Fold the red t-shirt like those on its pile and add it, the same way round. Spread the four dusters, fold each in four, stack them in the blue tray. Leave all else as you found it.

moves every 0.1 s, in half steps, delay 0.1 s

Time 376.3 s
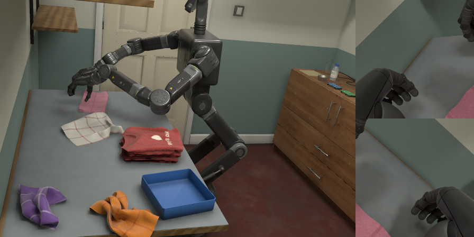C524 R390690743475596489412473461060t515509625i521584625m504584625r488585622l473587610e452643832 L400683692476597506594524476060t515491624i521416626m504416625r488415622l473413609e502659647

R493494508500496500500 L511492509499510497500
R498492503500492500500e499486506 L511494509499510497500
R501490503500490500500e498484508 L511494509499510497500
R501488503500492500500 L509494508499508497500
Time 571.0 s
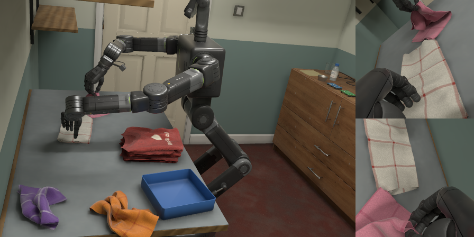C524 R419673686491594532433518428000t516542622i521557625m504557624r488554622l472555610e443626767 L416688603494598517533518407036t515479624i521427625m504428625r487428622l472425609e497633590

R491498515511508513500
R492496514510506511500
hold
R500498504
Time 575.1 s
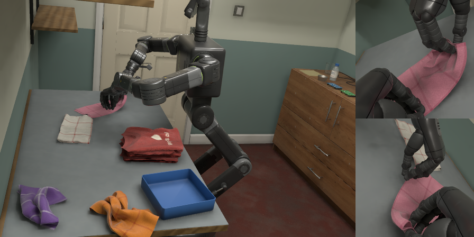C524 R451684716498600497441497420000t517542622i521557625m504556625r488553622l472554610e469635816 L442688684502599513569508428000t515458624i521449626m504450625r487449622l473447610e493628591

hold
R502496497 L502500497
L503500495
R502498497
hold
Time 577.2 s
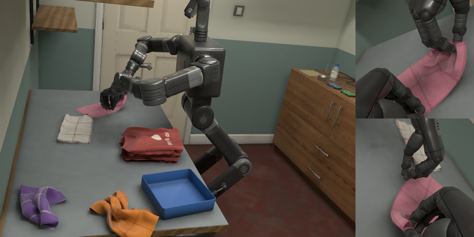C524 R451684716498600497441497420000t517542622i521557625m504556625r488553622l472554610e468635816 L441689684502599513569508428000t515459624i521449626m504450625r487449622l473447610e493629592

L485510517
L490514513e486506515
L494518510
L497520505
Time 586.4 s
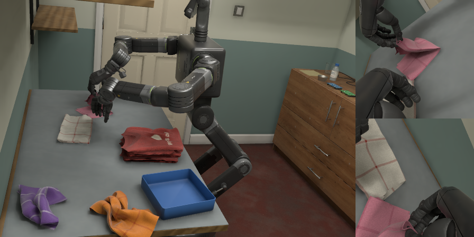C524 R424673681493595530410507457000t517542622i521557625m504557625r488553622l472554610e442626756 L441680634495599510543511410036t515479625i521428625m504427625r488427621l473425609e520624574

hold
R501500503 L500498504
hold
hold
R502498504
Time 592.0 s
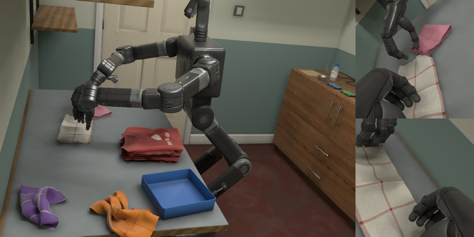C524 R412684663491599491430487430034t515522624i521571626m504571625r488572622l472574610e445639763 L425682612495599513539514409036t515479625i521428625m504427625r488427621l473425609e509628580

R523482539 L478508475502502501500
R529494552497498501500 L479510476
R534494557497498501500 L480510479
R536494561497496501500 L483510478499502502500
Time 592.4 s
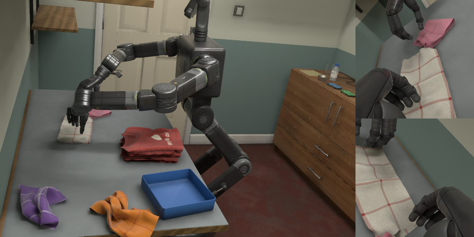C524 R417680671490599489431485430034t515522624i521571626m504571625r488572622l472574610e447639774 L420685606494599515537516409036t515479625i521428625m504427625r488427621l473425609e504630584

R534494560499496502500e514494562 L483510481
R531494553499498502500e514492555 L486510485502502501500
R527494544499498502500 L487508487
R519498527 L493504491
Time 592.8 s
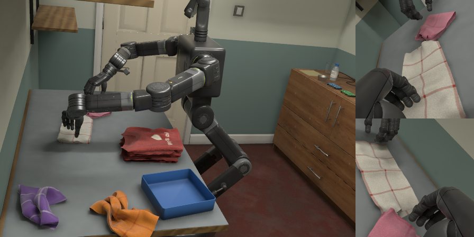C524 R423679682488599488432483428034t515522624i521571626m504571625r488572622l472574610e450639785 L417687602494599516536517408036t515479625i521428625m504427625r488427621l473425609e498631588

R507498511
hold
hold
hold
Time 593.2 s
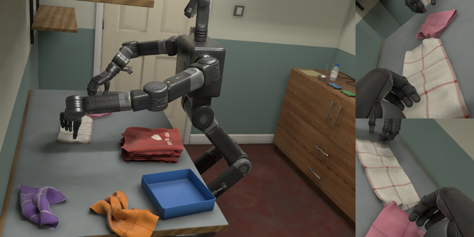C524 R425679684488599488433483428034t515522624i521571626m504571625r488572622l472574610e450639787 L416688601494599516536517408036t515479625i521428625m504427625r488427621l473425609e497631589

hold
L502496504
hold
hold
hold
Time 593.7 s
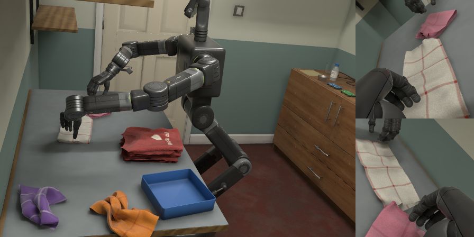C524 R425679684488599488433483428034t515522624i521571626m504571625r488572622l472574610e450639787 L416688602494599516536517408036t515479625i521428625m504427625r488427621l473425609e497631589

R496494519501492498500t500506500i500494500m500495500r500495500l500495500 L504500505t500496499i500501500m500501500r500502500l500502500
R492490537501486498500 L506502506t501492498i500503499m500502499
R487486550503482499500t500506500i500494500m500495500r500495500 L507502504500502500500t500497500i501500500m500501500
R486486555504478498500i500498500m500499500r500497500l501496500 L507502504t500496500i500502500m500501500
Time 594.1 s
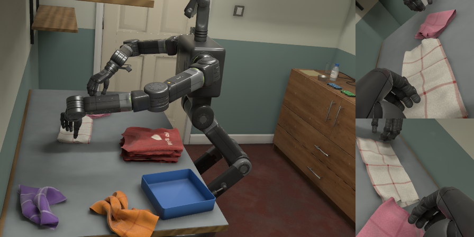C524 R423678689490599488439485423023t515528624i521565626m504567625r488567622l472570610e452636793 L416688602494599516536517408029t515473624i521430625m504429625r488429621l472427609e498632588

R484486558504474498500t501507498i500496499m500498499r500498500 L506504506t500493499i500503500m500502500
R482488562505474496500t500501500i500499500m500499500 L506506506t500503500i500500501m500501500
R482490562505472496500i500501500m500498500 L507504504500502500500i500499500
R480490565505470496500 L507506504
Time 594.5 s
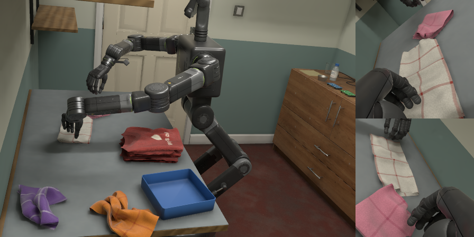C524 R420676700494599490451488413018t515531624i521563625m504565625r488565622l473567610e455631800 L417690603494599516535517408027t515472624i521431625m504430625r488429621l472427609e498632588

R479494562504468498500i500501500 L505506503
R479496562503468499500 L505506503500502500500
R480500560504468500500 L505506503
R482502559504470500500 L502508504
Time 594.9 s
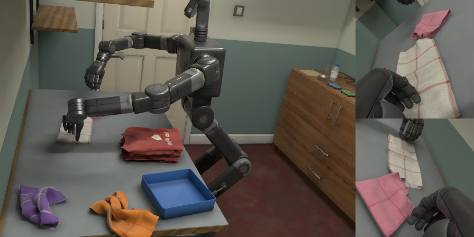C524 R415675714498600492474492404020t515530624i521564625m504564625r488565622l473567610e460628809 L418691603494599516534517407032t515477624i521430625m504430625r488429621l472427609e499633588

R483502553503470499500 L502508501
R484504551503472499500e502500504 L502506501
R485504545503474499500e501496503 L502504501
R484504542503474499500 L502504501
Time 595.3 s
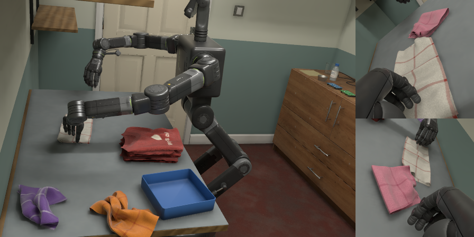C524 R412676723500600493491493401020t515530625i521564625m504564625r488565622l473567610e461629810 L418693603494599516534517407032t515477624i521430625m504430625r488429621l472427609e499634589

R488504537502478501500 L503504499
R490506529502482501500 L503504499
R494504518
R499500506500496500500
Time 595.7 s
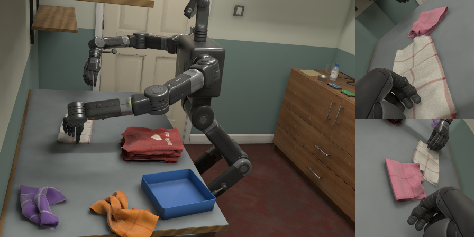C524 R410678731500600494506494400020t515530625i521564625m504564625r488565622l473567610e461629810 L418694603494599516534517407032t515477624i521430625m504430625r488429621l472427609e498635589

R502498501500498500500 L502498501
R503498499
hold
hold
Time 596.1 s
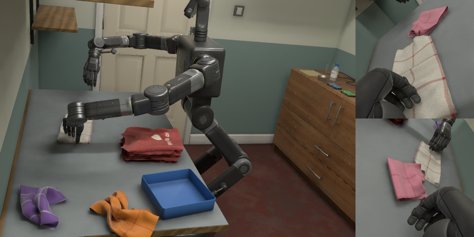C524 R410678731500600494507494400020t515530625i521564625m504564625r488565622l473567610e461629809 L418695603494599516534517407032t515477624i521430625m504430625r488429621l472427609e498635589

hold
L503498499
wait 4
L502500501
hold
L502502501
hold
hold
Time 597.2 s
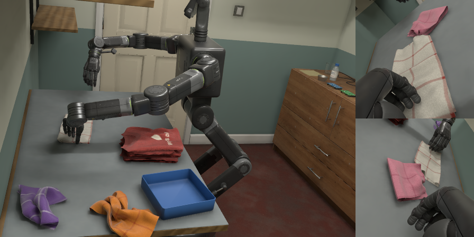C524 R410678731500600494507494400020t515530625i521564625m504564625r488565622l473567610e461629809 L418695603494599516534517407032t515476624i521430625m504430625r488429621l472427609e498635589

L502502501502502501500
hold
hold
L503502502500500500500t499501501
hold
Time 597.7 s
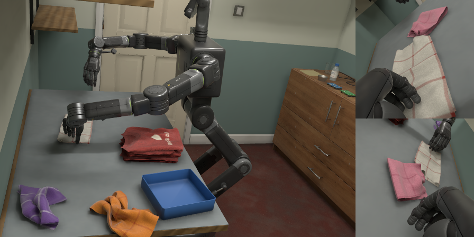C524 R410678731500600494507494400020t515530625i521564625m504564625r488565622l473567610e461629809 L418695603494598517533518407032t516476624i521430625m504430625r488429621l472427609e498635589

Lt499501501
L502502501
L501502505t499501500
L502500508
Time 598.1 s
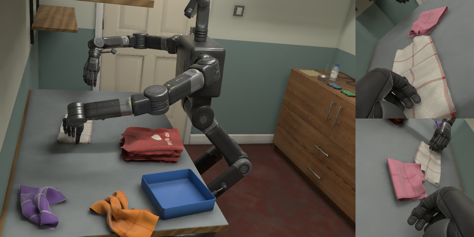C524 R410678731500600494507494400020t515530625i521564625m504564625r488565622l473567610e461629809 L418695603494598516533517407032t515477625i521430625m504430625r488429621l472427609e498635589

L501500510
L501500510
L500500512t499497499
L501498510
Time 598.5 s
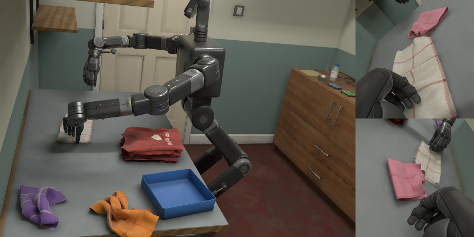C524 R410678730500600494507494400020t515530625i521564625m504564625r488565622l473567610e461629809 L418695605494598516533517407034t514479625i521430625m504430625r488429621l472427609e498635589

L501498510
L502498508t501499500
L502498508
L502498508t501500500
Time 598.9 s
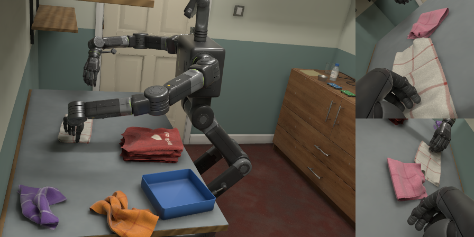C524 R409678731500600494507494400020t515530625i521564625m504564625r488565622l473567610e461629809 L418695607494598516533517407032t514477624i521430625m504430625r488429621l472427609e499636589

hold
Lt501500500
L502498501
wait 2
L501498503
L501500505
L501502505
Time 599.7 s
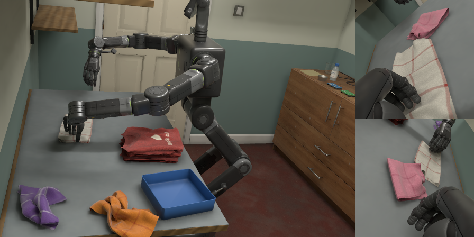C524 R410678731500600494507494400020t515530625i521564625m504564625r488565622l473567610e461629809 L418695608494598517533518407033t515477624i521430625m504430625r488429621l472427609e499636589

L501502505
L500502507
L502502508
L502502508t501497500
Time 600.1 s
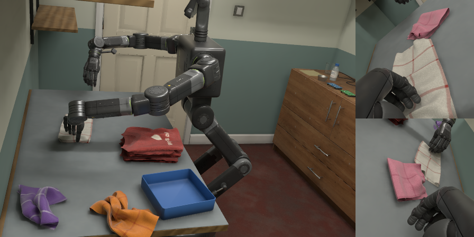C524 R410678730500600494507494400020t515530625i521564625m504564625r488565622l473567610e461629809 L417695608494599516533517407034t515479624i521430625m504430625r488429621l472427609e499636589

hold
Lt502495500
Lt502494500
hold
L502502504500500500500t502493500
L501504505494502499500
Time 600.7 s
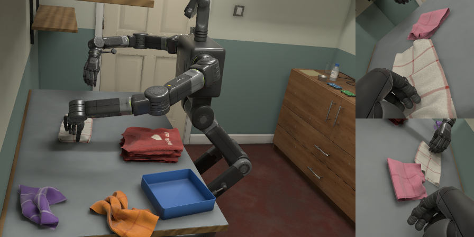C524 R410678730500600494507494400020t515530625i521564625m504564625r488565622l473567610e461629809 L417695609494599516533517407034t515479625i521430625m504430625r488429621l472427609e499636589

L501506505487502495500
L502506508483502493500
L502506508485502494500t502496499
L501506505490502497500
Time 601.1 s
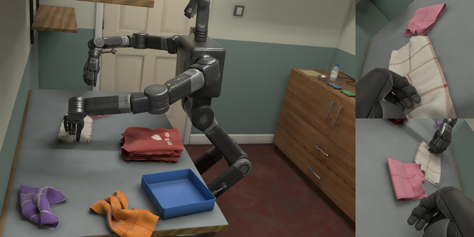C524 R410678731500600494507494400020t515530625i521564625m504564625r488565622l473567610e461629809 L417695609498600507533507406032t515476625i521430625m504430625r488429621l472427609e498633589

hold
hold
Lt502497499
hold
hold
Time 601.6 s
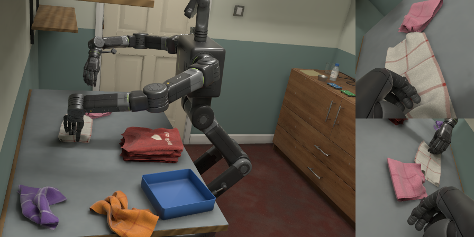C524 R410678731500600494507494400020t515530625i521564625m504564625r488565622l473567610e461629809 L417696609499600503532504405031t515476624i521430625m504430625r488429621l472427609e497633589

L502504504
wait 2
Lt500497500r500504500l500504500
Lt500493499i500502500m500502500r500506500l500506500
Lt501489498i500505499m500503499l500505500
L502506504t501487497i500506499m500503499
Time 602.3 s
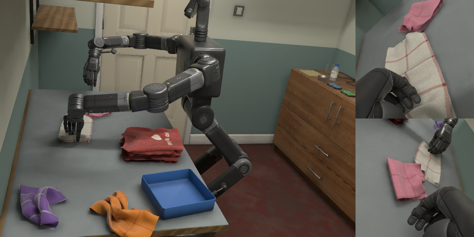C524 R410678731500600494507494400020t515530625i521564625m504564625r488565622l473567610e461629809 L417696609499600503532504405029t515475624i521432625m504431625r488434621l472432609e497633589

Lt502483496i500507499m500504499r500502500l500501500
Lt501487497l500502500
Lt501489497i500505499m500504499r500502500
Lt500495499m500503500r500503500l500503500
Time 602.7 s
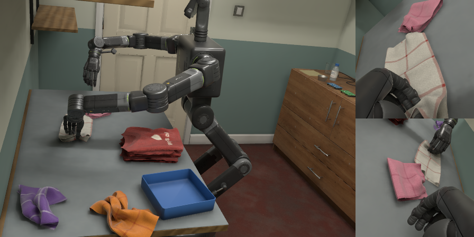C524 R409678731501600494507494400020t515530625i521564625m504564625r488565622l473567610e461629809 L417696610499600504532504405010t516461621i521438624m504435624r488436621l472434609e497633589

Lt500501501i500502500l500503500
L504504498t500505502i500500501r500503500l500503500
L504506498t500506503i500499501m500500501
Lt499506502r500502500l500502500
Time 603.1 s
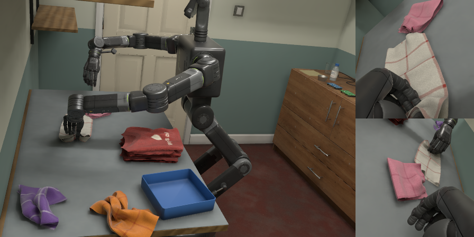C524 R410678731500600494507494400020t515530625i521564625m504564625r488565622l473567610e461629809 L417696610498600504532505405010t516462622i521439624m504437624r488439621l472437609e497634590

Lr500502500
Lm500501501r500502500l500502500
Lt500503501l500501500
Lt500505502i500498501m500499501r500498500l500498500
Lr500496500l500495500
Lt499505501r500495500
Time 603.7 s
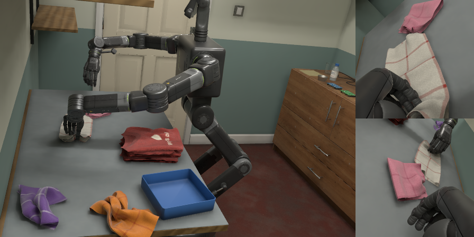C524 R410678731500600494507494400020t515530625i521564625m504564625r488565622l473567610e461629809 L417696610498600504532505405012t516465623i521438625m504437625r488440621l472438609e497634590

Lt499504501i500499501m500501500r500498500l500498500
Lt499505501
Lt500501500i500499500r500504500l501504500
L504506498t500493498i500503499m500502499r500505500l501505500
Lt501487496i500506498m500504499
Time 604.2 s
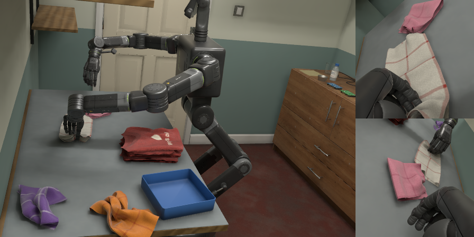C524 R410678731500600494507494400020t515530625i521564625m504564625r488565622l473567610e461629809 L417696610498600504532505405012t515465623i521439625m504438625r488439621l472437609e497634590

Lt501485495i500508498
hold
L505506496t501491497m500503499r500502500l500501500
Li500507498l500502500
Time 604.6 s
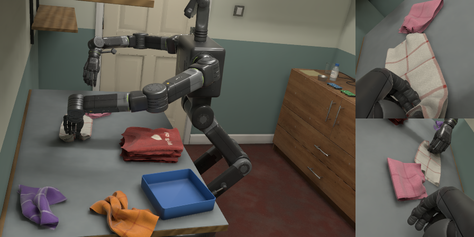C524 R409678731500600494507494400020t515530625i521564625m504564625r488565622l473567610e461629809 L417696610498600504532505405003t516458621i521441624m504440624r488441621l473440609e497634590

hold
L506508497t501491497m501504499r500502500
Li499508498
Lt501490496
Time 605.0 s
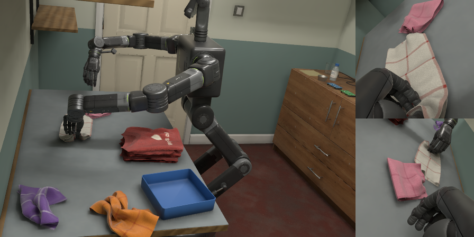C524 R409678731500600494507494400020t515530625i521564625m504564625r488565622l473567610e461629809 L417696610498600505532505405002t516458622i521441625m504440624r488443622l473442609e497634590

Ll500501500
L505508496t501489496i500508497m500504499r500502500
hold
Li500509497l500501500
hold
L503498499500500500500
L506492497498500499500
L512484495497502498500m500505498
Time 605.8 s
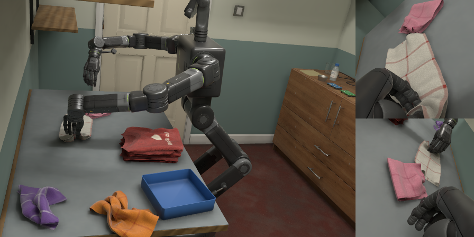C524 R409678731501600494507494400020t515530625i521564625m504564625r488565622l473567610e461629809 L417696610498600505532505405002t516458622i521441625m504441625r488445622l473443609e497633589

L514470496
L509460501
L502456508
L499454513498502499500
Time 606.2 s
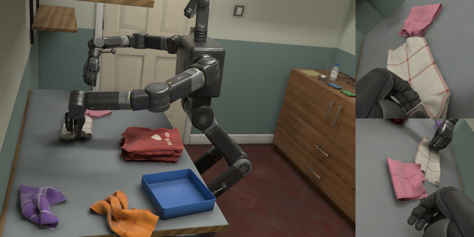C524 R410678731500600494507494400020t515530625i521564625m504564625r488565622l473567610e461629809 L419691609499600503531503405002t516458622i521441625m504441625r488445622l473443609e499631587

L497452517
L495450520500504500500
L495452525500504500500
L494450529497506501500e484472507
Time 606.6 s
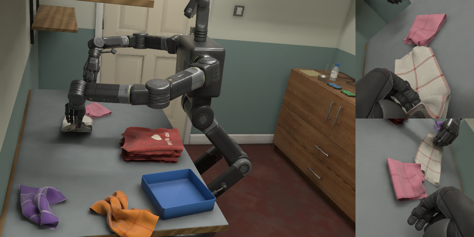C524 R409678731500600494507494400020t515530625i521564625m504564625r488565622l473567610e461629809 L418681613499600502529503404002t516458622i521441625m504441625r488445622l473443609e498626587

L496450535497506498500e485470510
L494450538497506498500e483474513
L493454540497508498500e478476517
L492454542496508500500
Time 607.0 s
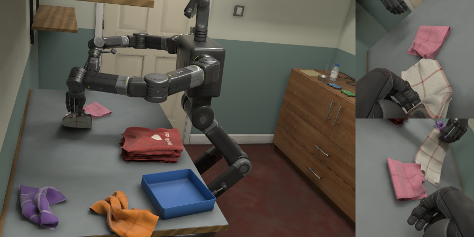C524 R410678731500600494507494400020t515530625i521564625m504564625r488565622l473567610e461629809 L417672619500600500526500403002t516458622i521441625m504441625r488445622l473443609e496622588

L492454544496508500500
L492454544496508500500
L492456544496508500500
L492460544496508500500
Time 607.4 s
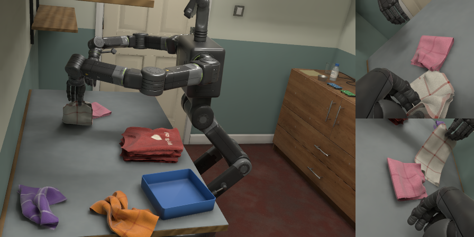C524 R409678731500600494507494400020t515530625i521564625m504564625r488565622l473567610e461629809 L414662629501600497519497402002t516458622i521441625m504441625r488445622l473443609e490616593

L491460546494508499500
L493462547494510499500
L493464547494510499500
L493466547496510500500e474474536
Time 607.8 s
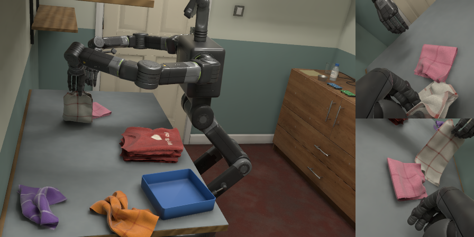C524 R409678731500600494507494400020t515530625i521564625m504564625r488565622l473567610e461629809 L412655638501600492513492401002t516458622i521441625m504441625r488445622l473443609e485612600

L494468545495512501500
L495470544495512501500
L494474541494512499500
L494474541494510499500
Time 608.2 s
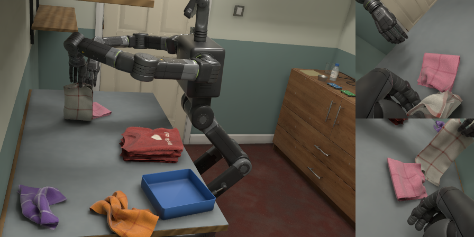C524 R409678731500600494507494400020t515530625i521564625m504564625r488565622l473567610e461629809 L411649647500599488505488401002t516458622i521441625m504441625r488445622l473443609e480607607

L496476537496510500500
L497478536496510500500
L498482531496508500500
L498484527497508501500
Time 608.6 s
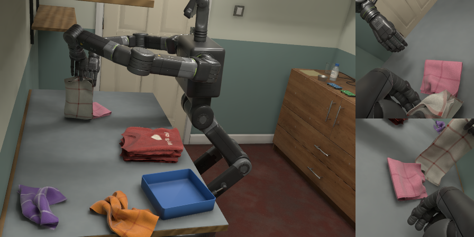C524 R409678731501600494507494400020t515530625i521564625m504564625r488565622l473567610e461629809 L409645655500599485498485401002t517458622i521441625m504442625r488445622l473443609e477605615

L500490516r500501500
L501494505499502502500
hold
hold
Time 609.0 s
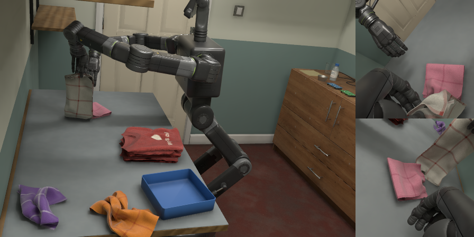C524 R409678731501600494507494400020t515530625i521564625m504564625r488565622l473567610e461629809 L409643658499599483495483401001t517458622i521441625m504442625r488446622l473443609e476604617

Lt500488495
hold
hold
L504498498
hold
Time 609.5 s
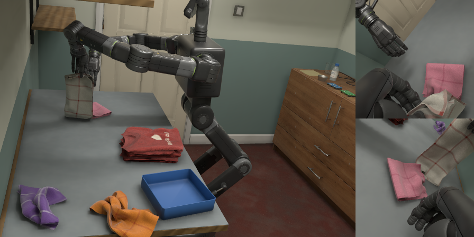C524 R409678731501600494507494400020t515530625i521564625m504564625r488565622l473567610e461629809 L409643658499599483495483401001t517458622i521441625m504442625r488446622l473443609e476604617

hold
hold
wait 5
L501494505500506500500
L499488513500512500500
